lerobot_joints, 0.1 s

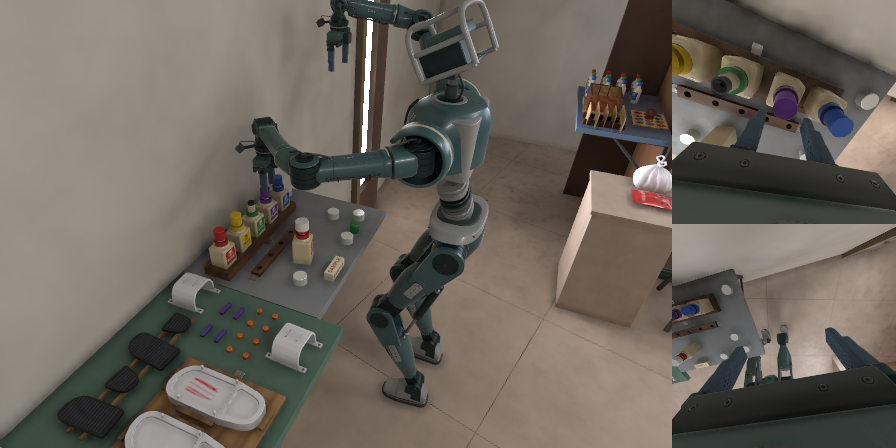R joints 141 27 -128 65 -47 101 -153, 505 -237 463, 0 0 -100, 0 -100 0, 110. L joints 86 37 -84 77 -95 92 -132, 553 222 172, 1 0 -100, 14 -99 0, 48. Torso joints 414. Base. Camera -225 1368 985, 34 -74 -58, -91 -42 1
{"right_j1.pos": 140.9, "right_j2.pos": 27.1, "right_j3.pos": -128.1, "right_j4.pos": 65.2, "right_j5.pos": -46.7, "right_j6.pos": 100.8, "right_j7.pos": -153.1, "right_grip.pos": 100, "left_j1.pos": 85.6, "left_j2.pos": 36.9, "left_j3.pos": -84.4, "left_j4.pos": 77.1, "left_j5.pos": -94.6, "left_j6.pos": 91.8, "left_j7.pos": -132.0, "left_grip.pos": 44, "t1.pos": 414.2, "forward.pos": 0.0, "left.pos": 0.0, "turn_left.pos": 0.0}

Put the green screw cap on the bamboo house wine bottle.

{"right_j1.pos": 140.9, "right_j2.pos": 27.2, "right_j3.pos": -128.1, "right_j4.pos": 65.3, "right_j5.pos": -46.7, "right_j6.pos": 100.8, "right_j7.pos": -153.1, "right_grip.pos": 100, "left_j1.pos": 84.2, "left_j2.pos": 40.1, "left_j3.pos": -84.0, "left_j4.pos": 86.0, "left_j5.pos": -95.1, "left_j6.pos": 91.9, "left_j7.pos": -107.5, "left_grip.pos": 44, "t1.pos": 414.1, "forward.pos": 0.1, "left.pos": 0.0, "turn_left.pos": 0.0}
